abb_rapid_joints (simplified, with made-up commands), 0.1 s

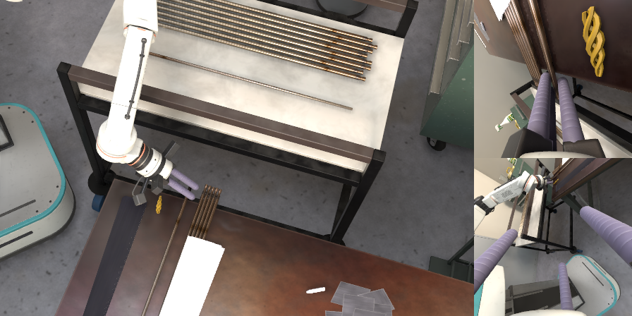R joints 117 83 48 141 127 28 -63, 415 -82 994, 17 89 -43, 97 -22 -8, 116. L joints 72 74 82 111 1 84 -12, 620 509 806, 52 51 -68, -49 -48 -73, 16. Torso joints 715. Camera 1229 244 2278, -39 25 -89, 47 88 4
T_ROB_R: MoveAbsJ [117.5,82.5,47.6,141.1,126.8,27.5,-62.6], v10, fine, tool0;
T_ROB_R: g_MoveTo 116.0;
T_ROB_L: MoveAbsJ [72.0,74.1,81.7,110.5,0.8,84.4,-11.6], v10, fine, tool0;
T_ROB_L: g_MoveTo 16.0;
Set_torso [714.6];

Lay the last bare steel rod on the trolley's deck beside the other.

T_ROB_R: MoveAbsJ [117.5,82.6,47.6,141.1,126.8,27.6,-62.6], v10, fine, tool0;
T_ROB_L: MoveAbsJ [72.9,75.4,81.5,112.0,0.9,85.5,-13.2], v60, fine, tool0;
T_ROB_L: g_MoveTo 0.4;
